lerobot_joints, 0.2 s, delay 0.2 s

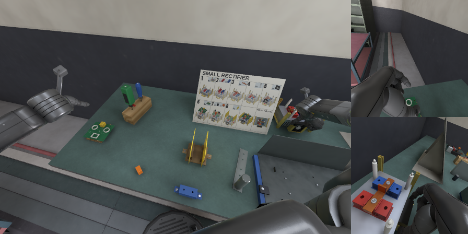R joints 85 76 -126 54 -115 49 -55, 335 -802 65, 28 -14 -95, -44 -90 0, 43, tips 15 8 125, 15 87 125, 6 44 64, -10 42 57, -22 41 51. L joints 73 49 -74 107 -153 82 -45, 587 252 251, 61 -32 -73, -46 -89 0, 29, tips 15 -16 125, 15 -76 126, 6 -43 74, -10 -40 66, -22 -39 60. Torso joints 387. Base. Head -16 47. Camera 59 -16 632, 66 -19 -73, -27 -96 0
{"right_j1.pos": 84.7, "right_j2.pos": 75.9, "right_j3.pos": -126.3, "right_j4.pos": 54.1, "right_j5.pos": -114.5, "right_j6.pos": 49.5, "right_j7.pos": -55.1, "right_grip.pos": 45, "right_thumb_x.pos": 14.9, "right_thumb_y.pos": 7.7, "right_thumb_z.pos": 124.6, "right_index_x.pos": 15.2, "right_index_y.pos": 86.9, "right_index_z.pos": 125.5, "right_middle_x.pos": 6.3, "right_middle_y.pos": 44.4, "right_middle_z.pos": 63.7, "right_ring_x.pos": -9.8, "right_ring_y.pos": 42.5, "right_ring_z.pos": 56.8, "right_little_x.pos": -21.8, "right_little_y.pos": 41.4, "right_little_z.pos": 51.3, "left_j1.pos": 72.7, "left_j2.pos": 49.1, "left_j3.pos": -74.4, "left_j4.pos": 106.6, "left_j5.pos": -152.6, "left_j6.pos": 82.0, "left_j7.pos": -45.4, "left_grip.pos": 30, "left_thumb_x.pos": 15.1, "left_thumb_y.pos": -16.0, "left_thumb_z.pos": 124.8, "left_index_x.pos": 15.1, "left_index_y.pos": -76.5, "left_index_z.pos": 125.7, "left_middle_x.pos": 6.4, "left_middle_y.pos": -43.4, "left_middle_z.pos": 74.3, "left_ring_x.pos": -10.0, "left_ring_y.pos": -40.0, "left_ring_z.pos": 66.2, "left_little_x.pos": -21.5, "left_little_y.pos": -39.2, "left_little_z.pos": 59.8, "t1.pos": 387.1, "forward.pos": 0.0, "left.pos": 0.0, "turn_left.pos": 0.0, "pan.pos": -15.9, "tilt.pos": 47.2}

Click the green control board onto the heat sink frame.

{"right_j1.pos": 93.5, "right_j2.pos": 81.4, "right_j3.pos": -122.5, "right_j4.pos": 60.1, "right_j5.pos": -119.8, "right_j6.pos": 58.1, "right_j7.pos": -60.0, "right_grip.pos": 49, "right_thumb_x.pos": 14.9, "right_thumb_y.pos": 4.1, "right_thumb_z.pos": 124.5, "right_index_x.pos": 15.2, "right_index_y.pos": 89.0, "right_index_z.pos": 125.5, "right_middle_x.pos": 6.3, "right_middle_y.pos": 43.5, "right_middle_z.pos": 72.6, "right_ring_x.pos": -9.8, "right_ring_y.pos": 40.4, "right_ring_z.pos": 62.8, "right_little_x.pos": -22.0, "right_little_y.pos": 39.8, "right_little_z.pos": 56.9, "left_j1.pos": 67.0, "left_j2.pos": 44.0, "left_j3.pos": -78.5, "left_j4.pos": 93.6, "left_j5.pos": -157.2, "left_j6.pos": 71.9, "left_j7.pos": -47.2, "left_grip.pos": 28, "left_thumb_x.pos": 15.1, "left_thumb_y.pos": -16.8, "left_thumb_z.pos": 123.9, "left_index_x.pos": 15.2, "left_index_y.pos": -72.8, "left_index_z.pos": 124.7, "left_middle_x.pos": 6.4, "left_middle_y.pos": -43.4, "left_middle_z.pos": 73.2, "left_ring_x.pos": -10.0, "left_ring_y.pos": -40.0, "left_ring_z.pos": 65.4, "left_little_x.pos": -21.5, "left_little_y.pos": -39.2, "left_little_z.pos": 58.9, "t1.pos": 387.1, "forward.pos": -0.1, "left.pos": -0.1, "turn_left.pos": 0.0, "pan.pos": -15.8, "tilt.pos": 47.1}
